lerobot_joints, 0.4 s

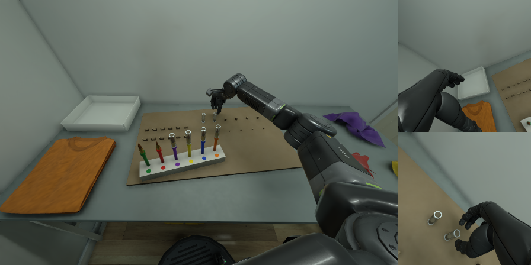R joints 71 39 -63 66 55 -61 24, 666 -306 900, 0 0 -100, 100 2 0, 29, tips 15 25 124, 24 69 126, 6 69 125, -10 40 66, -21 39 60. L joints 121 17 -52 60 63 -115 33, 524 152 1371, 0 0 -100, -100 0 0, 96, tips 15 12 123, 21 -106 124, 4 -106 125, -13 -107 122, -28 -104 102. Torso joints 285. Base. Head -17 44. Camera 95 -25 1376, 66 -21 -72, -29 -96 1
{"right_j1.pos": 71.2, "right_j2.pos": 39.4, "right_j3.pos": -62.6, "right_j4.pos": 66.1, "right_j5.pos": 55.5, "right_j6.pos": -60.5, "right_j7.pos": 23.5, "right_grip.pos": 31, "right_thumb_x.pos": 15.0, "right_thumb_y.pos": 24.7, "right_thumb_z.pos": 124.4, "right_index_x.pos": 24.2, "right_index_y.pos": 68.9, "right_index_z.pos": 125.5, "right_middle_x.pos": 5.9, "right_middle_y.pos": 69.3, "right_middle_z.pos": 125.2, "right_ring_x.pos": -9.7, "right_ring_y.pos": 39.9, "right_ring_z.pos": 66.0, "right_little_x.pos": -21.0, "right_little_y.pos": 38.7, "right_little_z.pos": 59.8, "left_j1.pos": 121.1, "left_j2.pos": 17.4, "left_j3.pos": -51.9, "left_j4.pos": 59.7, "left_j5.pos": 62.9, "left_j6.pos": -115.2, "left_j7.pos": 33.4, "left_grip.pos": 100, "left_thumb_x.pos": 15.0, "left_thumb_y.pos": 12.0, "left_thumb_z.pos": 123.1, "left_index_x.pos": 21.1, "left_index_y.pos": -105.7, "left_index_z.pos": 124.2, "left_middle_x.pos": 4.0, "left_middle_y.pos": -106.2, "left_middle_z.pos": 125.3, "left_ring_x.pos": -12.5, "left_ring_y.pos": -106.9, "left_ring_z.pos": 121.5, "left_little_x.pos": -28.1, "left_little_y.pos": -104.4, "left_little_z.pos": 102.2, "t1.pos": 285.3, "forward.pos": 0.0, "left.pos": 0.0, "turn_left.pos": 0.0, "pan.pos": -17.1, "tilt.pos": 43.7}

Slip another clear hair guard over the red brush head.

{"right_j1.pos": 70.8, "right_j2.pos": 39.0, "right_j3.pos": -62.7, "right_j4.pos": 65.6, "right_j5.pos": 55.1, "right_j6.pos": -59.9, "right_j7.pos": 23.6, "right_grip.pos": 31, "right_thumb_x.pos": 15.2, "right_thumb_y.pos": 24.1, "right_thumb_z.pos": 124.4, "right_index_x.pos": 24.1, "right_index_y.pos": 69.0, "right_index_z.pos": 125.6, "right_middle_x.pos": 5.9, "right_middle_y.pos": 69.2, "right_middle_z.pos": 125.3, "right_ring_x.pos": -9.8, "right_ring_y.pos": 40.0, "right_ring_z.pos": 66.0, "right_little_x.pos": -20.8, "right_little_y.pos": 38.6, "right_little_z.pos": 59.9, "left_j1.pos": 121.1, "left_j2.pos": 17.4, "left_j3.pos": -51.9, "left_j4.pos": 59.6, "left_j5.pos": 62.9, "left_j6.pos": -115.2, "left_j7.pos": 33.4, "left_grip.pos": 100, "left_thumb_x.pos": 15.0, "left_thumb_y.pos": 12.0, "left_thumb_z.pos": 123.1, "left_index_x.pos": 21.1, "left_index_y.pos": -105.6, "left_index_z.pos": 124.2, "left_middle_x.pos": 4.0, "left_middle_y.pos": -106.2, "left_middle_z.pos": 125.3, "left_ring_x.pos": -12.5, "left_ring_y.pos": -106.9, "left_ring_z.pos": 121.5, "left_little_x.pos": -28.1, "left_little_y.pos": -104.4, "left_little_z.pos": 102.2, "t1.pos": 285.3, "forward.pos": 0.1, "left.pos": 0.1, "turn_left.pos": 0.0, "pan.pos": -17.1, "tilt.pos": 43.7}
